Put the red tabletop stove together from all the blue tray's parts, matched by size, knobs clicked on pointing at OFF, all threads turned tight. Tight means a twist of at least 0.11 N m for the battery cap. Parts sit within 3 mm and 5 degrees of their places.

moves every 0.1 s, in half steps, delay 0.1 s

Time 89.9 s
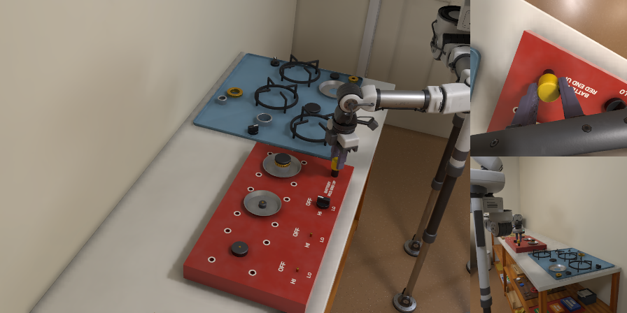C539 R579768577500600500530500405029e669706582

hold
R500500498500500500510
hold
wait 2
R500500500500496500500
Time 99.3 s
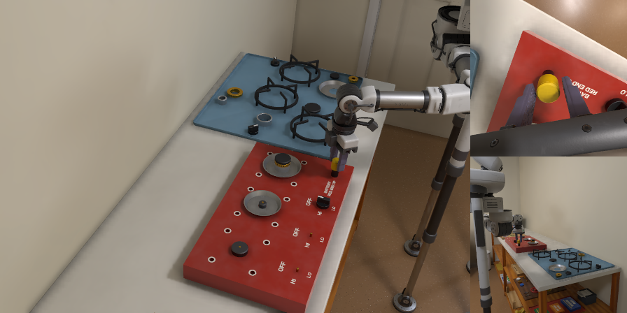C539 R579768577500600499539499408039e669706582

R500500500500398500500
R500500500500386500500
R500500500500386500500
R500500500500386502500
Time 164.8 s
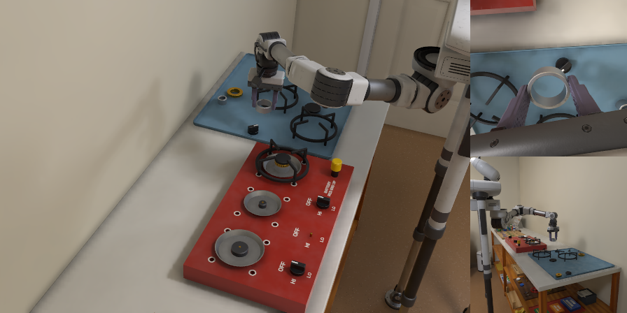C539 R525761638500600500402500520054e564690555

R481488385
R481492385
R481494385
R483494385
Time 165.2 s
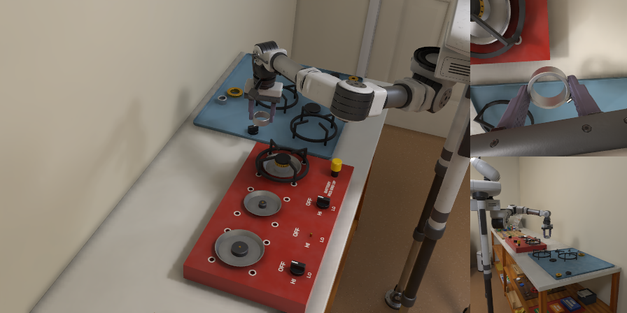C539 R522759615500600501402500520054e575690540

R483494385
R483494385
R481494385
R481494385
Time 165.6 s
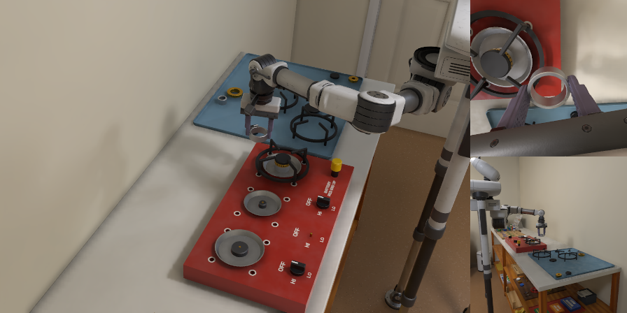C539 R519757591500600500402500520054e586690530

R481494385e541512466
R481494385
R481494385
R483494385
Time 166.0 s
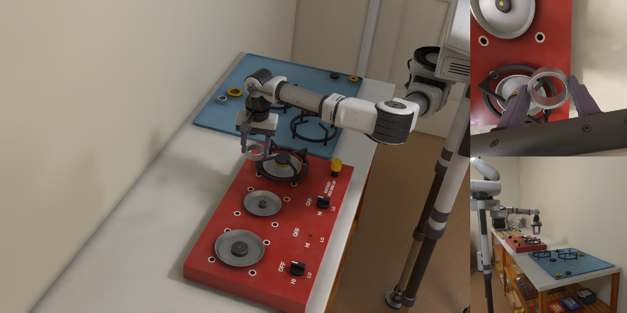C539 R515756568500600500402500520054e594692523

R483494385
R481494385
R481494385
R482494387
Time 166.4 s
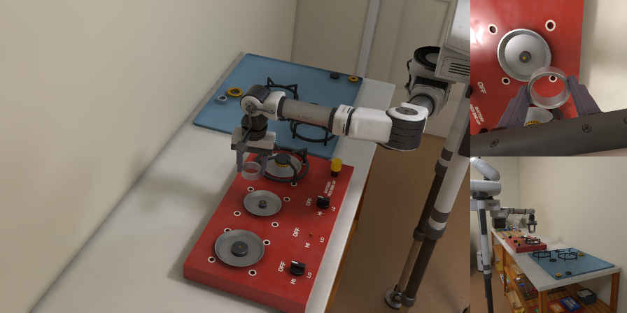C539 R512755545500600500402500520054e599694520

R483496385
R481502385
R481508385
R482520389
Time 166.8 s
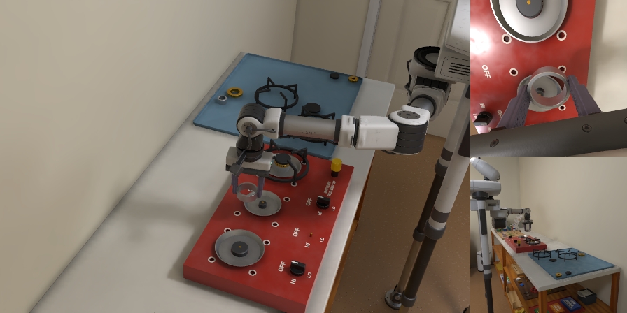C539 R509755522500600501402500520054e598696520

R483532393
R486548413
R489558435
R491558463
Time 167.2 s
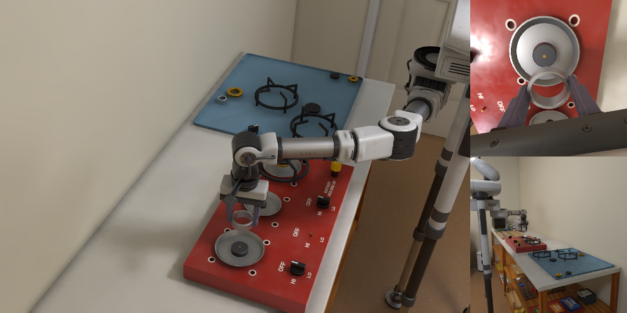C539 R507762502501600501402500520054e594703521

R494546483
R499526494
hold
hold
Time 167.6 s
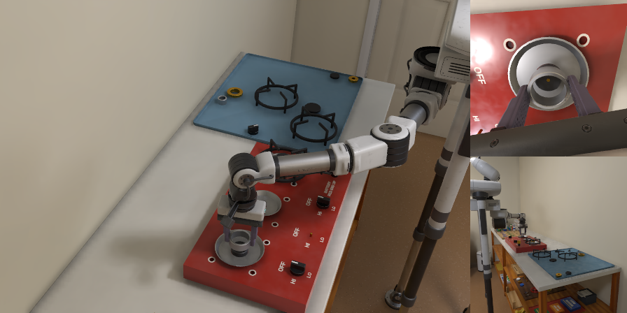C539 R506770498500600500402500520054e593706522

hold
hold
R500504502
R500508502
R500512500
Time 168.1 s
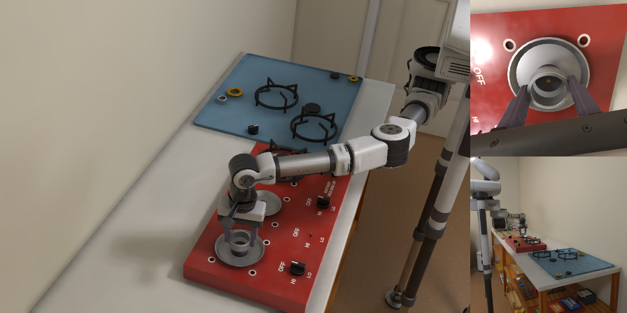C539 R506771499500600500402500520054e593707522

R500512500
R500510500
R500510500
R500510500
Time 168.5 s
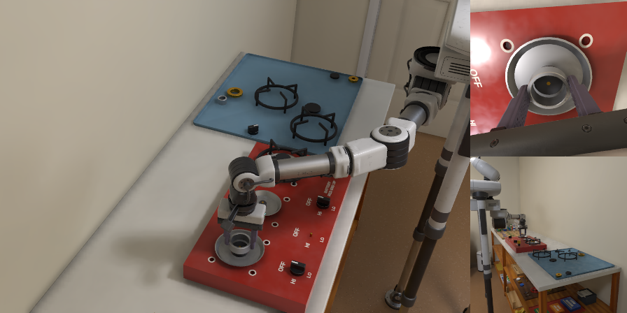C539 R506773499500600500402500520054e593708522

R498510500
R498510500
R500510500
R500510502
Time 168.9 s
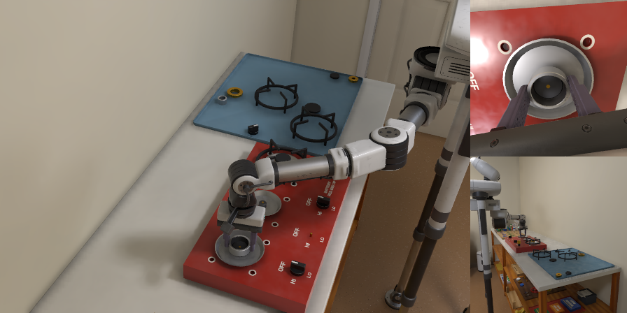C539 R506775499500600500402500520054e593709522

R500510500
hold
hold
hold
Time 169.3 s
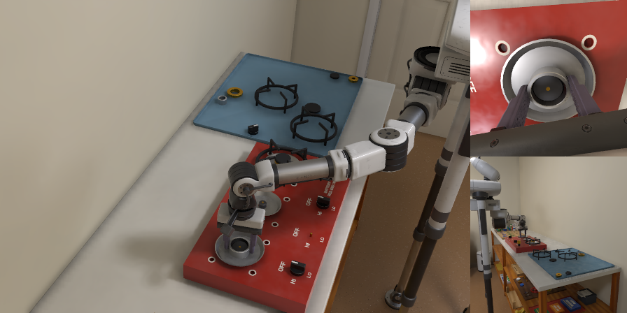C539 R506776499500600500402500520054e593709522

R500502500500500500512
hold
hold
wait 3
R500488502
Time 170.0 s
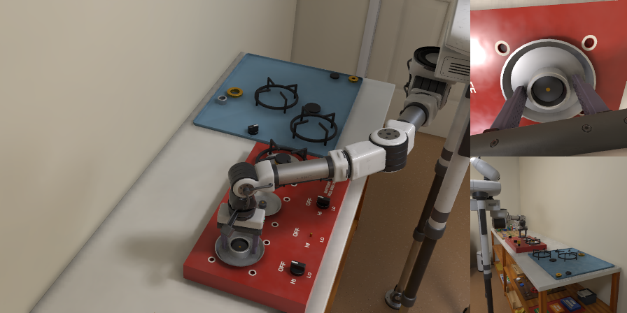C539 R506777499500600500402500520066e593710522

R500470502
R500456510
R498454527
R497462556502498500480
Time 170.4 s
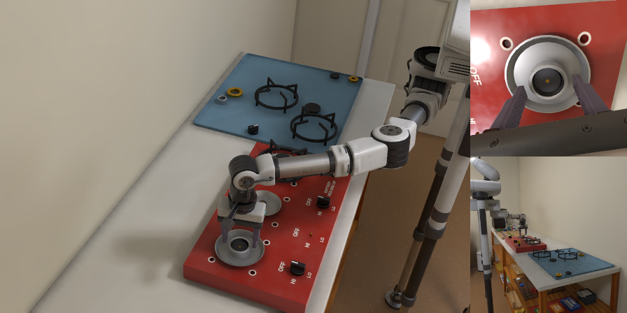C539 R506769501500600500402500520066e593706521

R495474585
R496484604504498499500
R494494614504498499500
R493500617504496499500e491498506
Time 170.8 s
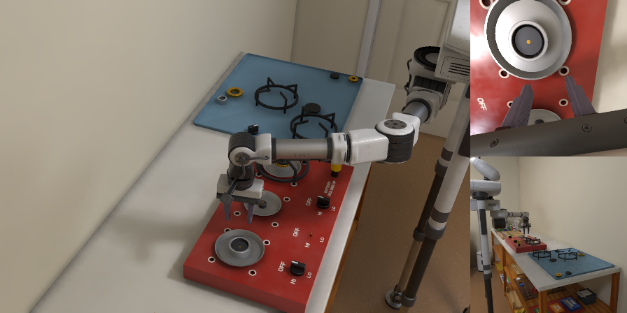C539 R504766520500600502402500518046e594702521

R493504619e484502510
R493508617504498499500
R493510617504498499500
R493510617504496499500
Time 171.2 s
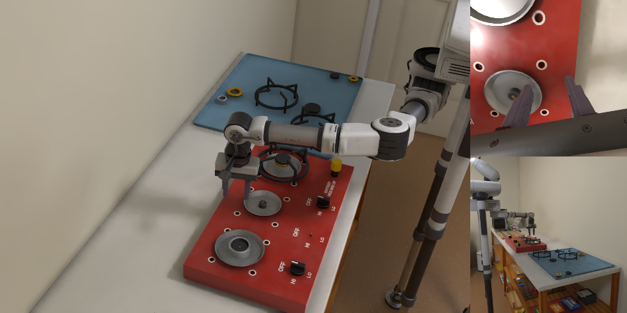C539 R502767544501600504401500516046e590702524

R495512616504496499500
R495512616506496499500
R493512617
R493510617504498499500
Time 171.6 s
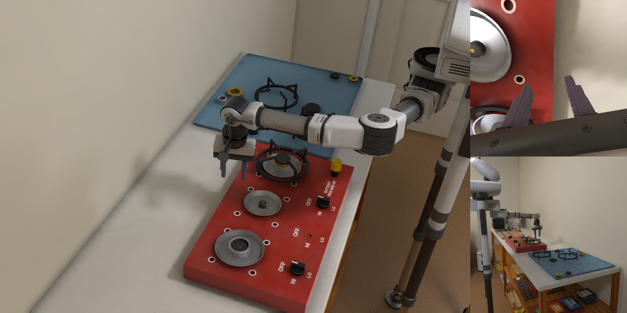C539 R501769567501600506401500514046e583703529

R493510617504498499500
R493510617504496501500
R493512617504496501500
R492512615504496499500e456514547
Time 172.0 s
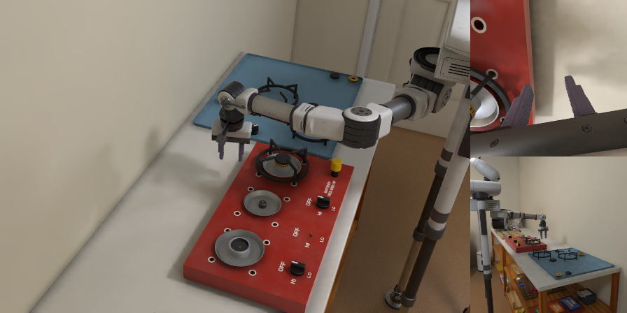C539 R499771591501600509401500511046e574704537

R495512616504498499500e451518555
R493510617504498499500
R493510617504496501500
R492510615504496501500
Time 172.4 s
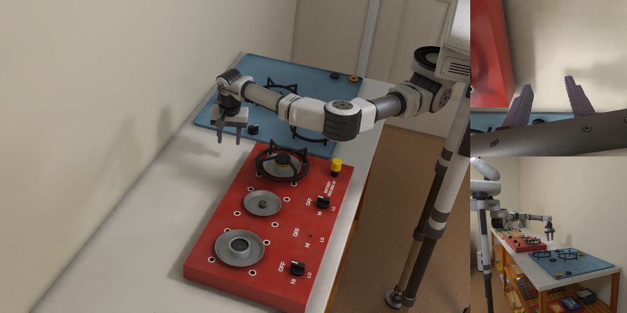C539 R497773614501599511400500509046e565706549

R492512615504496501500
R493510617504496499500
R493510617504498499500
R493510617504498501500
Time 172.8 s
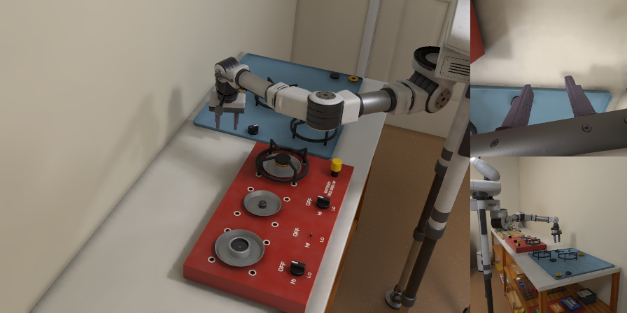C539 R496776637501599514400501507046e556708564

R493510617504498501500
R493510617504496501500
R493510617504496499500
R492512615
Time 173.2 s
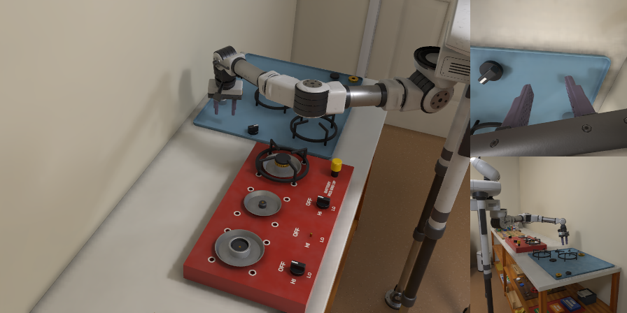C539 R494778661501599516400500505046e551711583

R493510617504498501500
R494510612504498501500
R495510608504498501500
R494508590502498501500
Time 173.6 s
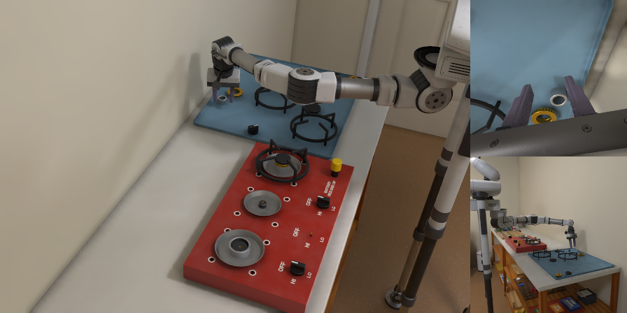C539 R492780683501598518400501504046e550714604

R495506567
R497504538
R498502517
hold
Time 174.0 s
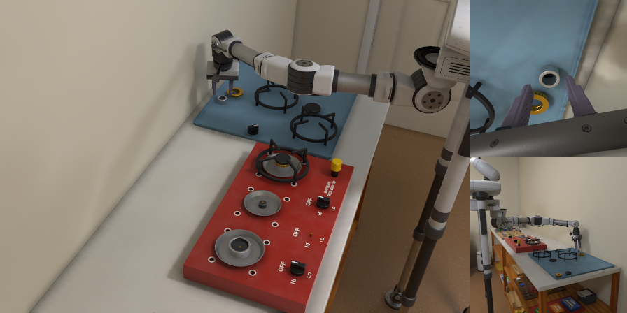C539 R492781693501598519400500503046e551715615

hold
hold
R500522502
R501544506
R502552508
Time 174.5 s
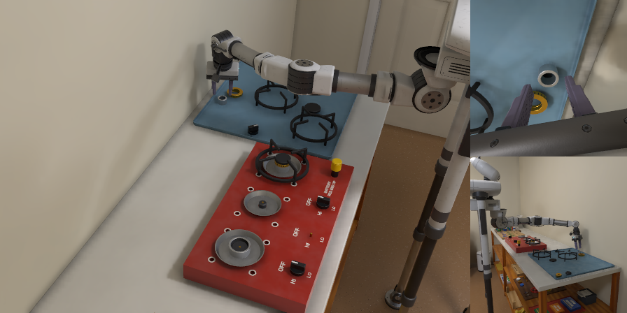C539 R492783693500598519400500503046e551717615

R500538508
R499520504
hold
hold
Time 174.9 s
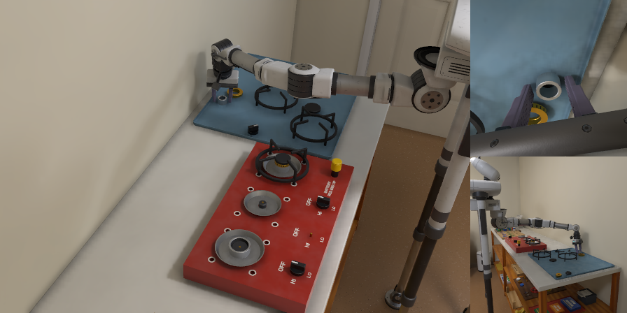C539 R491790694500598519400500503046e552720617

R502500500500500500482
hold
hold
hold
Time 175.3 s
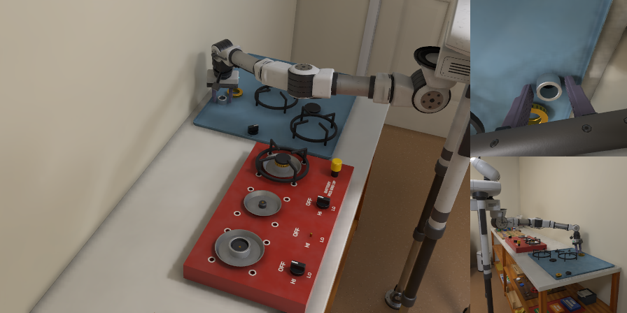C539 R492790694500598519400500503041e552720617

hold
hold
R500496500
R500480498
R501458494
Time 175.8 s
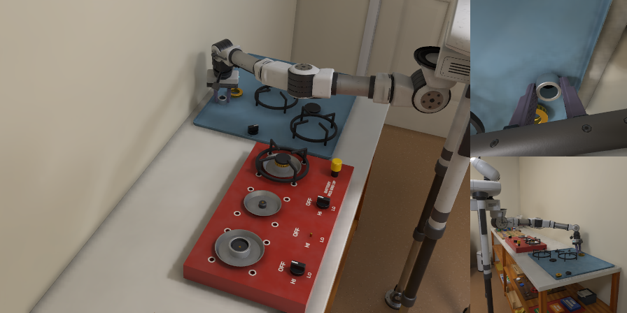C539 R492789694500598519400500503033e552719617

R505438476
R508432455
R514436427
R519444405
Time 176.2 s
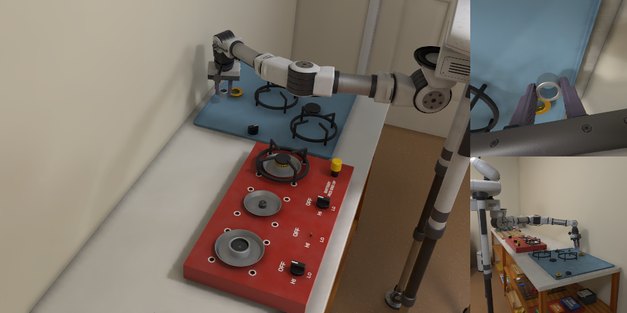C539 R493776686500598519400499503033e550712605

R521456390
R520464384e510480378
R522474384e519488380
R521478382
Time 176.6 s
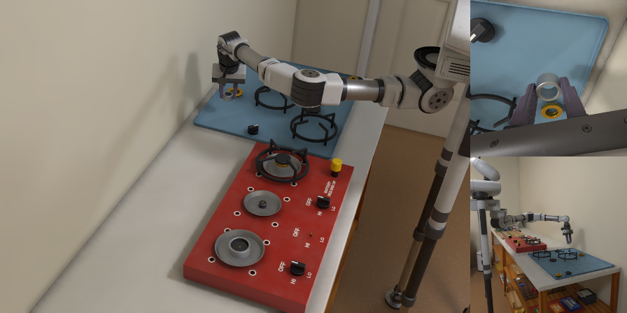C539 R498769664500598519400499503033e552707580

R523482381
R523486381
R523486381
R521484382
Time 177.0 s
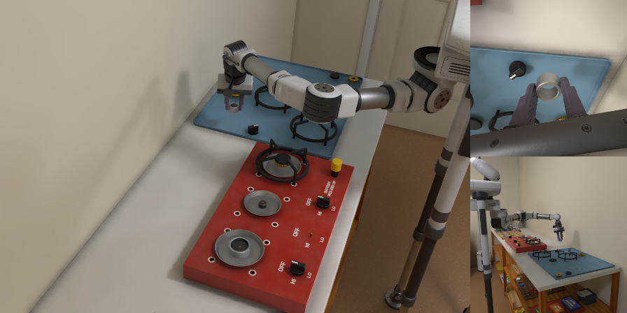C539 R503765640500598519400500503033e559704559

R521484382
R521486382
R523486381
R521484382
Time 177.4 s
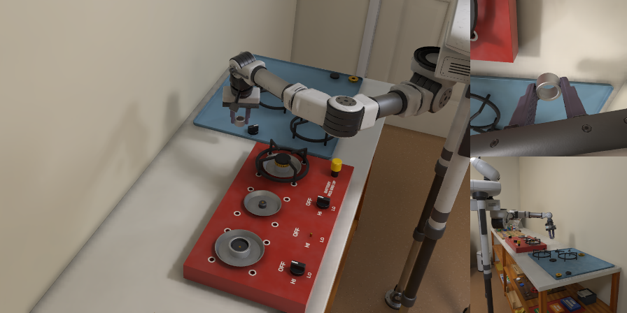C539 R507762616500598519400500503033e571702541

R521484382
R521484382e567502435
R523484381
R521484382
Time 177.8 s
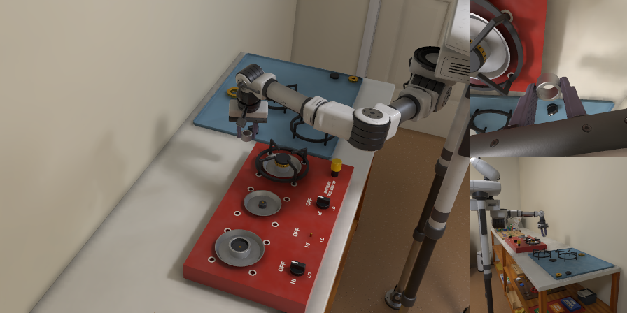C539 R512759593500598519400500503033e584702528

R521486382
R521488382
R523492381
R524498383
